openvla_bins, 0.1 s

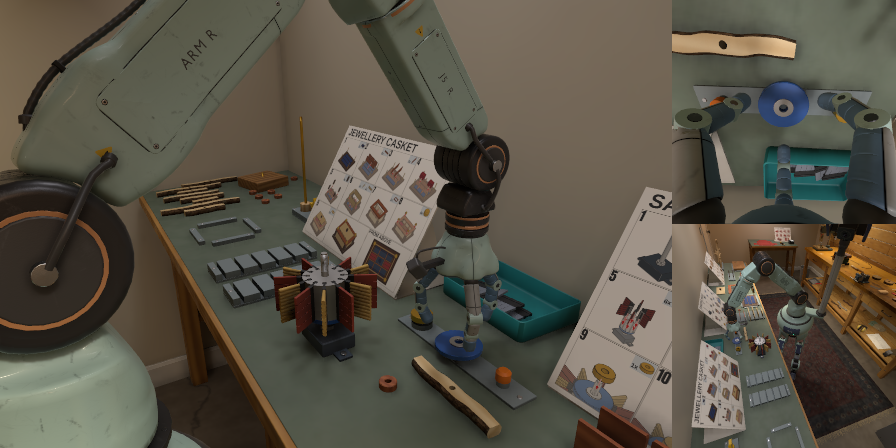R 188 149 730, 3 94 35, -1 -35 94, 85, tips 0 -50 147, 44 25 147, -44 25 146. Base. Camera 455, -3 -94 -34

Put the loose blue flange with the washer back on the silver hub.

129 128 128 128 128 128 153 128 128 128 128 128 128 128 128 128 128 128 128
